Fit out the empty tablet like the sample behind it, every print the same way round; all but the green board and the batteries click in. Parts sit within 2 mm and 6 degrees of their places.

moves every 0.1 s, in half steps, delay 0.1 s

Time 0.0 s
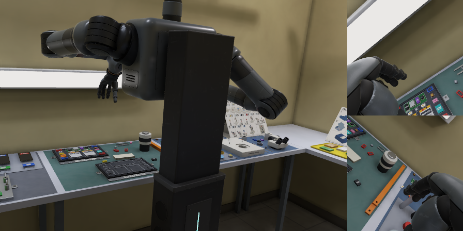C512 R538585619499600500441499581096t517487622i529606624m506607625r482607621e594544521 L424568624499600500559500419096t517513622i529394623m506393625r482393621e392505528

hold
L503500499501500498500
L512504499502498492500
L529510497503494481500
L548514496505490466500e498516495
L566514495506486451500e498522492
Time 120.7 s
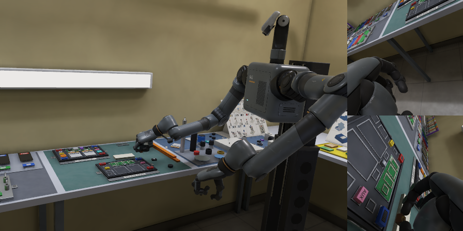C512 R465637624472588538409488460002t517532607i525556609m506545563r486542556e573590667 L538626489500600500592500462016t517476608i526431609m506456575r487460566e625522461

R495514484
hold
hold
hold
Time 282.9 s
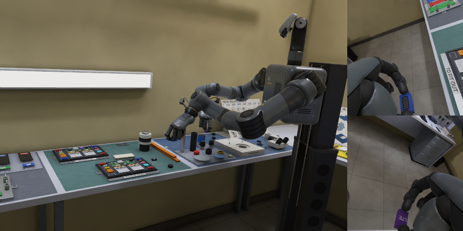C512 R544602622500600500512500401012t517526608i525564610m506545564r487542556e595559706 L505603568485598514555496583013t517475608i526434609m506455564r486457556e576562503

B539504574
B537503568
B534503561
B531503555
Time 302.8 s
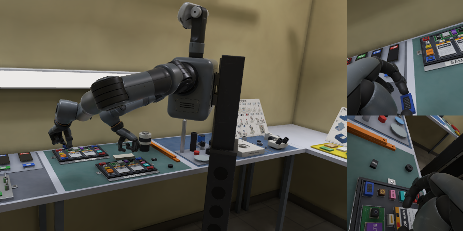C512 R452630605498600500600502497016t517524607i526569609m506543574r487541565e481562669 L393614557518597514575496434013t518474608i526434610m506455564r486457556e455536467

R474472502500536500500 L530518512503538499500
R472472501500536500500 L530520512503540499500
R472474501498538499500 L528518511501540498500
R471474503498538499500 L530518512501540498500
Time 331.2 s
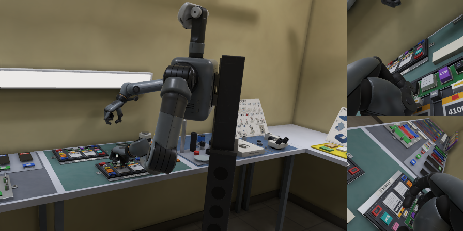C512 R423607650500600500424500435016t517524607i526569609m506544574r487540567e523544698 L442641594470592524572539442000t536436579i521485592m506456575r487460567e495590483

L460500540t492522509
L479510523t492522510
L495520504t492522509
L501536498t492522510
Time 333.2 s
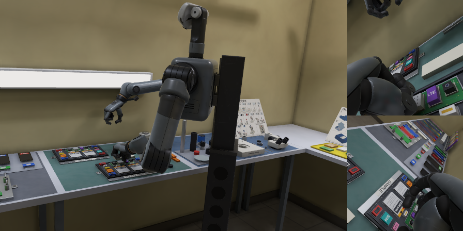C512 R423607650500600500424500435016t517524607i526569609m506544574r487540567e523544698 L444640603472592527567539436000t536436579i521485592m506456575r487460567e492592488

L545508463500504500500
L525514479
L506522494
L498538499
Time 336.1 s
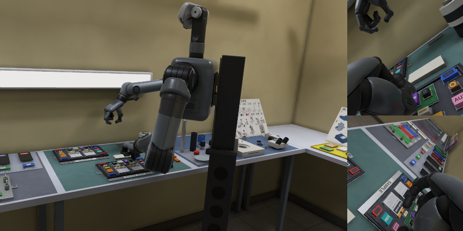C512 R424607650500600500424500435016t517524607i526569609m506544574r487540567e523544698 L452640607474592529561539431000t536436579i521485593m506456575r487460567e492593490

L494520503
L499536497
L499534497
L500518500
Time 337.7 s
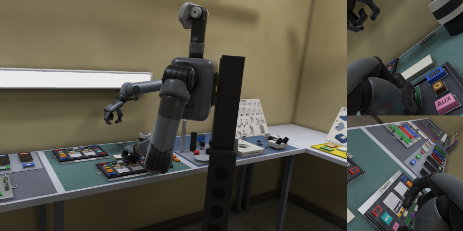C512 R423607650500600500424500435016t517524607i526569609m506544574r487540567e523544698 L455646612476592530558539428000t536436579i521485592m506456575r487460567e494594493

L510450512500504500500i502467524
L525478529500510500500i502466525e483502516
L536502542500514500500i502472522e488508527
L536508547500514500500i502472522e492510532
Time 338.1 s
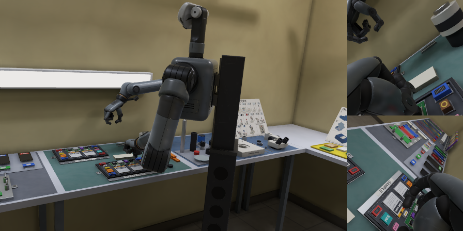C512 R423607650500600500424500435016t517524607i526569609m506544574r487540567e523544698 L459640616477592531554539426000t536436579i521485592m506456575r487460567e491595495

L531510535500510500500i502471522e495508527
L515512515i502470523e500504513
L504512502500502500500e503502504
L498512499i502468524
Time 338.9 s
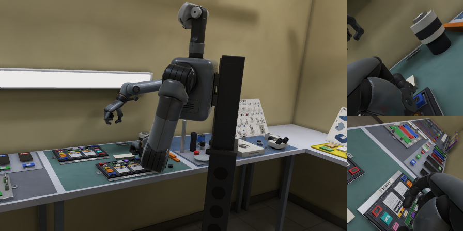C512 R423607650500600500424500435016t517524607i526569609m506544574r487540567e523544698 L464643622479592533550539422000t536437579i521485593m506456575r487460567e491596499

Lt492521509
L498510499
L498526499t492521508i502471522
L500526500i502470523
L500514500t492521509
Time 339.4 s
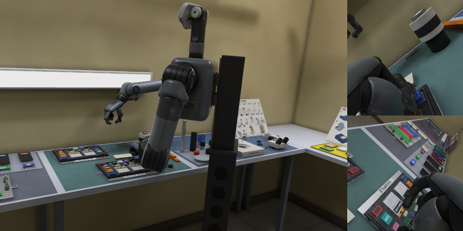C512 R423607650500600500424500435016t517524607i526569609m506544574r487540567e523544698 L464647622479592532550539422000t536437579i521485592m506456575r487460567e492597500

L500486500t492521508i502467525
L500456500t492521509i503460527
L508452489t492521508i503463525
L521480461t492521509i503465524e504486459
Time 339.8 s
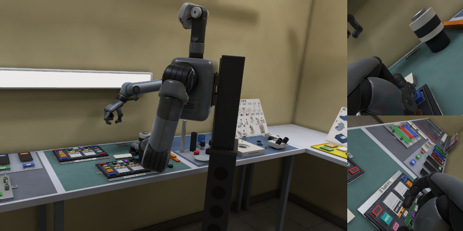C512 R423607650500600500424500435016t517524607i526569609m506544574r487540567e523544698 L464641622479592533550539422000t536437579i521485593m506456575r487460567e491596498

L521504457500502500500t492521508i503466524e513488459
L511512476t492521510i502472522e511494479
L501522494t492521508e510502498
L500538500t492521509i502471523e512504507
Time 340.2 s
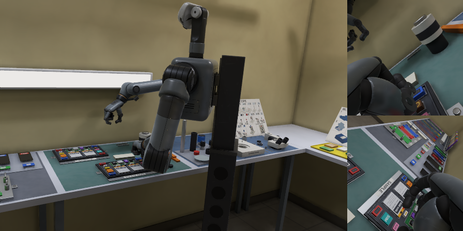C512 R424607650500600500424500435016t517524607i526569609m506544574r487540567e523544698 L467642615479592533549539422000t536437579i521485592m506456575r487460567e493594492

L500534500i502470523e511504506
L500516500e505502503
L501490498i503464526e497498496
L501458498i503457528e487494491
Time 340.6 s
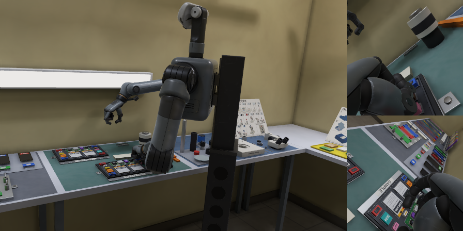C512 R424607650500600500424500435016t517524607i526569609m506544574r487540567e523544698 L467647616480592533549538422000t536437579i521485591m506456575r487460567e494595493

L507452488i503459527e491490479
L522480467500502500500i502471523e510486464
L524506463i502471523e519488465
L513514480
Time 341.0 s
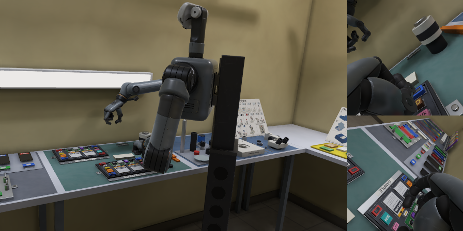C512 R423608650500600500424500435016t517524607i526569609m506544574r487540567e523544698 L470641611480592533548538421000t536437579i521485593m506456575r487460567e495592487

L503514495i502471522
L497512501i502470522
L499508502
L501504498
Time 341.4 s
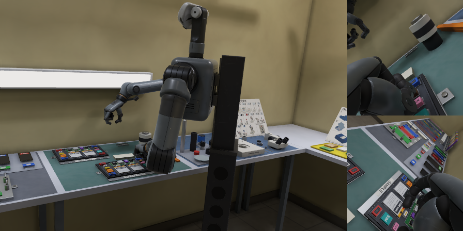C512 R423607650500600500424500435016t517524607i526569609m506544574r487540567e523544698 L471643610480592533548539421000t536437579i521485592m506456575r487460567e496592487

Li502467525
hold
Li502466525
L499498502
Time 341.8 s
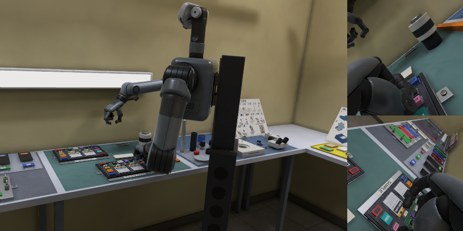C512 R423607650500600500424500435016t517524607i526569609m506544574r487540567e523544698 L471644609480592533548539421000t536437579i521485593m506456575r487460567e496592487

L499494502i502472521
L500504500
L499526497i502472522
L498532499i502470523
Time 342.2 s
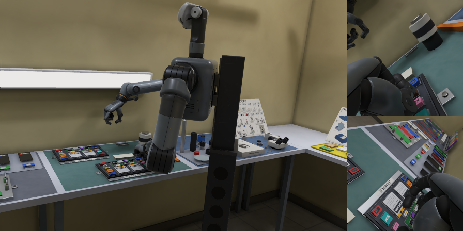C512 R423607650500600500424500435016t517524607i526569609m506544574r487540567e523544698 L471645610480592533548539421000t536437580i521485592m506456575r487460567e497593487

L500516500
L501490498i502466526
L500460500i503457529
L509452487502502501500i503459527e490486476
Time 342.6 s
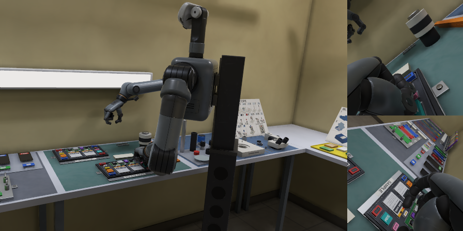C512 R423607650500600500424500435016t517524607i526569609m506544574r487540567e523544698 L471645609480592533548538421000t536437580i521485592m506456575r487460567e497592487

L529480454500504500500i503464525e509474453
L532504449500504500500i502472522e522476455
L517512473e516490479
L503522495i502471523e510502498
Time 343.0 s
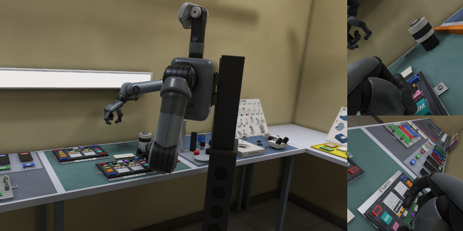C512 R424607650500600500424500435016t517524607i526569609m506544574r487540567e523544698 L475641602481592534547539420000t536437580i521485592m506456575r487460567e499588479

L499536502i502470523e511506508
L500534500
L499516497t492521508
L502492496t491521509i503464526
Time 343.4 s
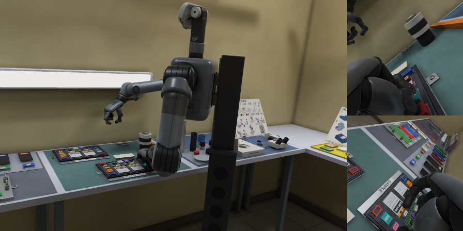C512 R423607650500600500424500435016t517524607i526569609m506544574r487540567e523544698 L475647602481592534547539420000t536437580i521485591m506456575r487460567e501589481

L501462498i503457528
L509454487502502501500i503459527
L532478458500506500500t492521508i502470523
L536502454499506502500t492521509i502471523e520470459
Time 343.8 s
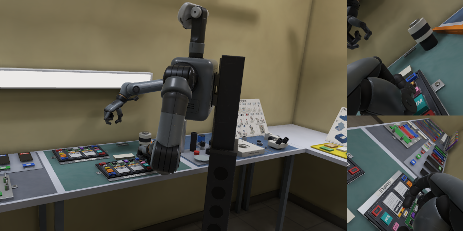C512 R423608650500600500424500435016t517524607i526569609m506544574r487540567e523544698 L477641600481592534546539420000t536437580i521485592m506456575r487460567e502585475

L519512474t492521508e510486481
L504522493t491521509i502470523
L497534501t492521508
L497532501t491521509i502469523
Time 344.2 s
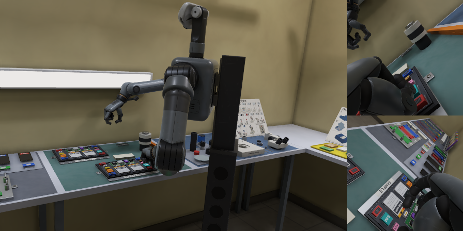C512 R423607650500600500424500435016t517524607i526569609m506544574r487540567e523544698 L481644594481592534544539419000t536437580i521485592m506456575r487460567e504584474

L501518498t492521508i502467524
L501488498t491521509
L502454501i502466525
L499444493i502472522
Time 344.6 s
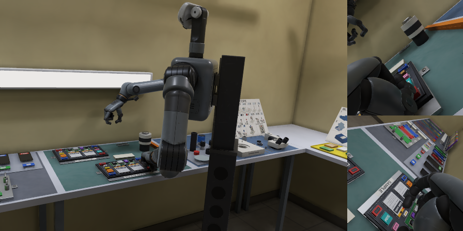C512 R424607650500600500424500435016t517524607i526569609m506544574r487540567e523544698 L481645594481592534544539419000t536437580i521485592m506456575r487460567e504584473

L493456478i502472522
L486458458i502471522e483460459
L481452442i502470523e484442446
L479450437e489432444
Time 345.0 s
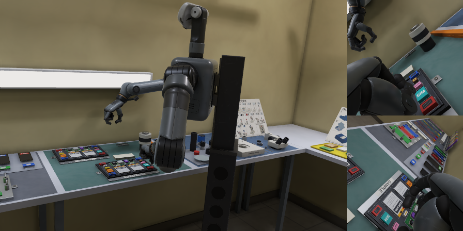C512 R424607650500600500424500435016t517524607i526569609m506544574r487540567e523544698 L479634588481592534544539419000t536437580i521485592m506456575r487460567e501575464

L482452440i502469524
L487460452i502467524
L491472466
L493484478i502466525
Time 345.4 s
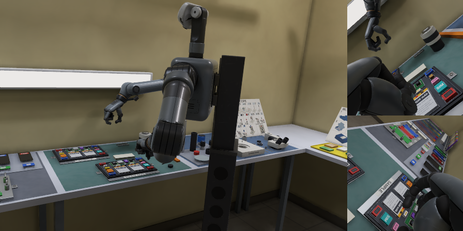C512 R423607650500600500424500435016t517524607i526569609m506544574r487540567e523544698 L476625576481592534544539419000t536437580i521485592m506456575r487460567e501562455

Li502472522
L499498497i502472522
L500500500i502471522
Li502470523
Lt494519510i502467525
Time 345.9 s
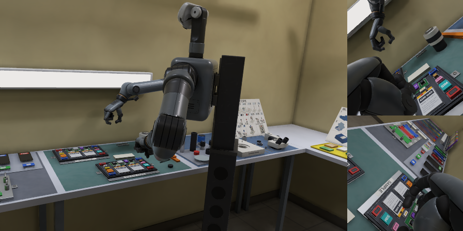C512 R423607650500600500424500435016t517524607i526569609m506544574r487540567e523544698 L475623574481592534544539419000t536437580i521485592m506456575r487460567e501560454

Lt494521521i504454528m500499511r500501505
Lt492533541i505434530m500489531r500499524
Lt488558545i507414526m500461545r499473549
Lt487568525i507423510m500441535r496445548
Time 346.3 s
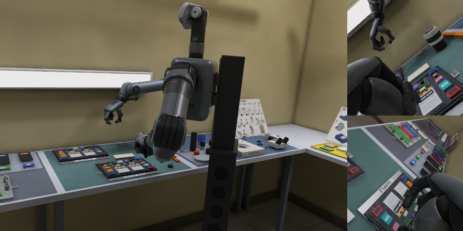C512 R423607650500600500424500435016t517524607i526569609m506544574r487540567e523544698 L475623574481592534544539419012t531465619i526428622m506444609r487457596e501560454

Lt489546503i503467497m500457516r495437525
Lt493524496i501491499m500476501r497466506
Li500500502m500489499r498483497
Lt497504499r499493498
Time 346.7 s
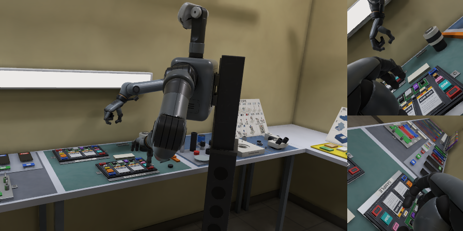C512 R423607650500600500424500435016t517524607i526569609m506544574r487540567e523544698 L475623574481592534544539419096t520512622i529395620m506396625r483399623e501560454

Li500501502
Li500501502
Lt499500500
Lt500499499i500500501
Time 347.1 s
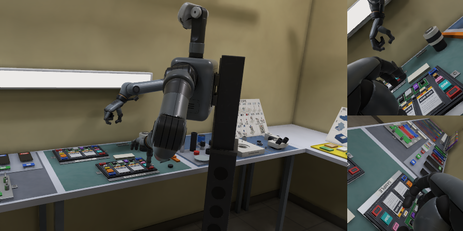C512 R423607650500600500424500435016t517524607i526569609m506544574r487540567e523544698 L475623574481592534544539419096t518513622i529396623m506393624r482394621e501560454

Lt515491502i501495499m500497500r500499500
Lt546463498i502485493m500484497r499492498
Lt557433481i503470481m500473492r498484494
Lt537413461i503472480m500467485r497472484
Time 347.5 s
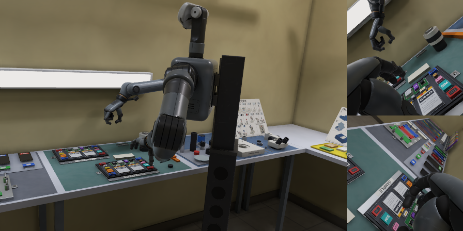C512 R423607650500600500424500435016t517524607i526569609m506544574r487540567e523544698 L475623574481592534544539419085t565479619i531378615m506376621r481385619e501560454

Lt496420456m500476485r497475482
Lm500489491r498483486
Lt483480489i500496496m500492492r499494494
Lt494498500i499508508m500501501r500500501
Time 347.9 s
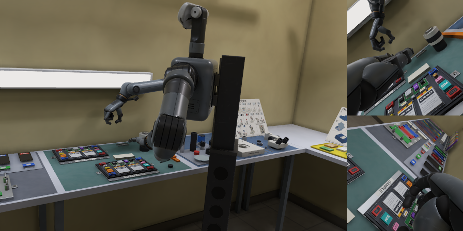C512 R423607650500600500424500435016t517524607i526569609m506544574r487540567e523544698 L475623574481592534544539419028t564401576i533360600m506352606r478359601e501560454

Lt495511508i496537524m500537518r502520514
Lt488525512i493569527m500587508r507571515
Lt477538508i492576513m500592470r508594481
Lt467544497i495551501m500559454r505571453
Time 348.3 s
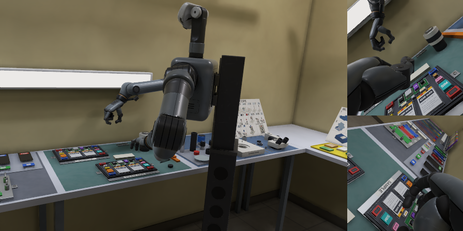C512 R423607650500600500424500435016t517524607i526569609m506544574r487540567e523544698 L475623574481592534544539419000t550423587i526425629m506437611r485432614e501560454

Lt476530495r502528456
Lt486515495
Lt492506494i500498501m500501494r500501493
L501502503i501493502r500499496
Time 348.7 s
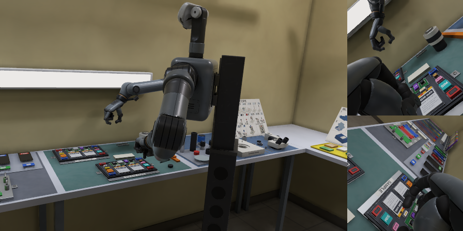C512 R423607650500600500424500435016t517524607i526569609m506544574r487540567e523544698 L475623574481592534544539419000t535451587i523460621m506456578r487461570e501560454

L505512516t493505495i501491503r500499497
L510524532i501489504
L518536551t494504495i501487505
L523544562t494505496e502572551
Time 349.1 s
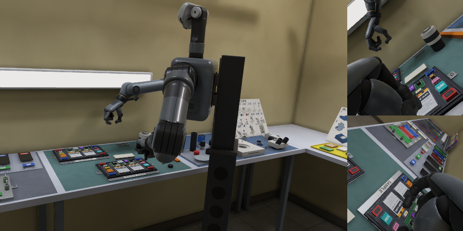C512 R423607650500600500424500435016t517524607i526569609m506544574r487540567e523544698 L477628581481592534544539419000t535454586i523463619m506456575r487460567e502569459

L525542563t495506495i501486506e503566554
L523538555t495506496i501485506e506554548
L518532539501500498500t495505496
L510524524t495506496i501485506
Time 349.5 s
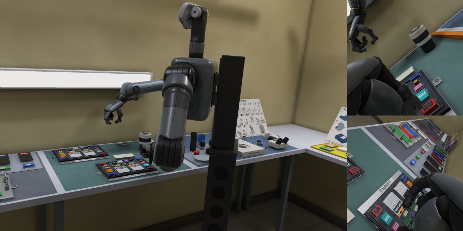C512 R423607650500600500424500435016t517524607i526569609m506544574r487540567e523544698 L482637593481592534544539419000t535456585i523464619m506456575r487460567e503581470

L505514512i501484506
hold
Lt496505496i501483507
Lt496505496i501482507
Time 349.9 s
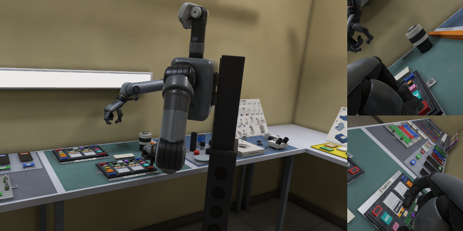C512 R423607650500600500424500435016t517524607i526569609m506544574r487540567e523544698 L482638594482592534544539419000t535457585i523465619m506456575r487460567e503583472

Lt497505496i501489505
Lt503497500i502478506m500500505r500500501
Lt517480506i505450502m500489531r500499518
Lt526464504i508425487m500446549r499477545
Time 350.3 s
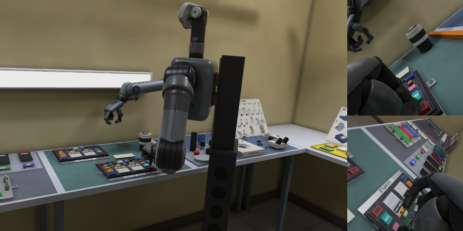C512 R423607650500600500424500435016t517524607i526569609m506544574r487540567e523544698 L482638594482592534544539419000t539454585i525431629m506456587r487461572e503583471

Lt523455495i508429471m500403525r494427545
Lt511459486i505454470m500406491r491402510
Lt500474488r493424484
Lt499490495i501496496m500489492r497474487
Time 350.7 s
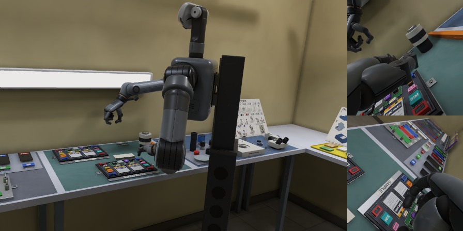C512 R423607650500600500424500435016t517524607i526569609m506544574r487540567e523544698 L482638594482592534544539419032t564404576i533359598m506351606r479366606e503583471

Lt499499502i499504505m500506505r500498498
Lt496507510i498514514m500554521r503528515
Lt488513515i498519516m500596497r507576508
Lt479517515i498522515m500592456r508594468
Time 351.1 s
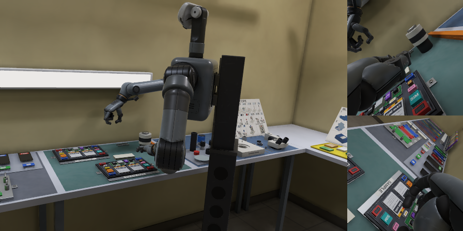C512 R423607650500600500424500435016t517524607i526569609m506544574r487540567e523544698 L482638594482592534544539419001t558408585i532371611m506410625r482399619e503583471

Lt480514509i499513508m500550444r505565444
Lt486508504i499510505r501521451
Lt494504502i499506502
Lt497502501m500500494r500499493
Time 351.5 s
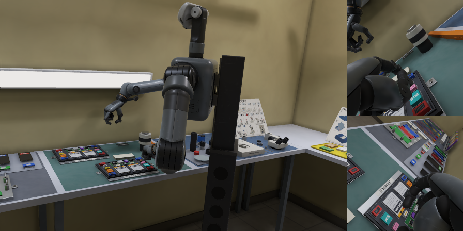C512 R423607650500600500424500435016t517524607i526569609m506544574r487540567e523544698 L482638594482592534544539419000t538422594i530388620m506460570r487463562e503583471

Lt498501501m500499495
Lt503497500i501495498m500501502r500501500
Lt513491497i502484491m500494535r501502518
Lt519485490i502479486m500451560r499477552
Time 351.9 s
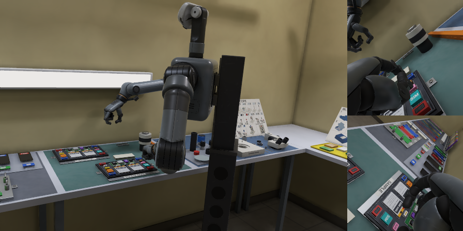C512 R423607650500600500424500435016t517524607i526569609m506544574r487540567e523544698 L482638594482592534544539419000t542420595i530383617m506462577r487465565e503583471

Lt516480483i503478484m500401538r494422553
Lt508482482m500400500r491393514
Lt503490489i501493493m500438476
Lt500497496i500497496m500488492r497475486
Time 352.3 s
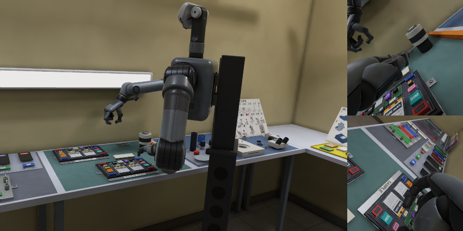C512 R423607650500600500424500435016t517524607i526569609m506544574r487540567e523544698 L482638594482592534544539419024t560399576i533361601m506355610r479364606e503583471

Lt503504503i499505505m500506505r500500498
Lt499515510i496533522m500545518r503525514
Lt490528513i493566525m500585497r506566510
Lt477539508i492576514m500584465r508589477
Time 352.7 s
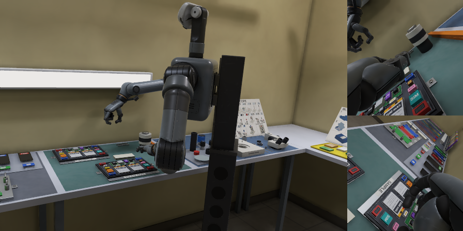C512 R423607650500600500424500435016t517524607i526569609m506544574r487540567e523544698 L482638594482592534544539419000t558412585i529396624m506406625r482394618e503583471

Lt469541497m500550451r505566453
Lt474530493r501527456
Lt487515494i499507498r500504479
Lt490504493i500501500m500501497r500500492
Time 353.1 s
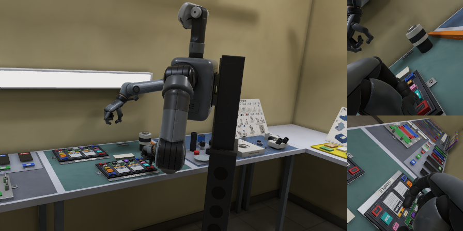C512 R423607650500600500424500435016t517524607i526569609m506544574r487540567e523544698 L482638594482592534544539419000t531454585i524450625m506456576r487460570e503583471

Lt493502497i500502500
Lt497502499i500503499m500500499
Lt499501499
Lt499500499
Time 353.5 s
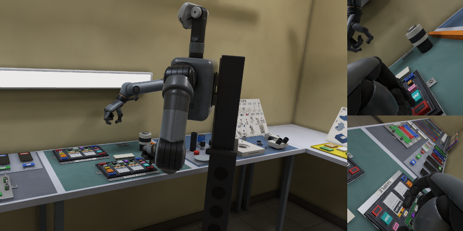C512 R423607650500600500424500435016t517524607i526569609m506544574r487540567e523544698 L482638594482592534544539419000t524456581i523453624m506456575r487460567e503583471

hold
L500502500
L501512498
L499524497499500502500
L498532499
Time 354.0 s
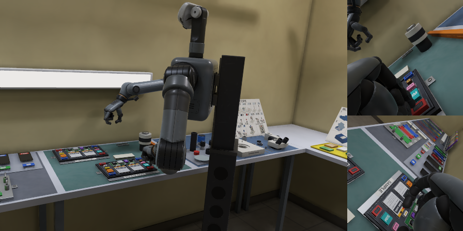C512 R423607650500600500424500435016t517524607i526569609m506544574r487540567e523544698 L482641594481592534544539419000t524457581i523453624m506456575r487460567e504583472

L500536500
L501530498
L500526496i500498501
L501500498
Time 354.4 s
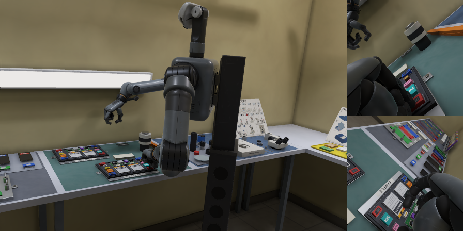C512 R424607649500600500424500435016t517524607i526569609m506544574r487540567e523544698 L482643594481591536544541420000t524457581i524452624m506456575r487460567e506583472

L498476504e482498495
L481476531498498499500i500502499e473514520
L466494550500494500500e474532545
L472508539i500501500
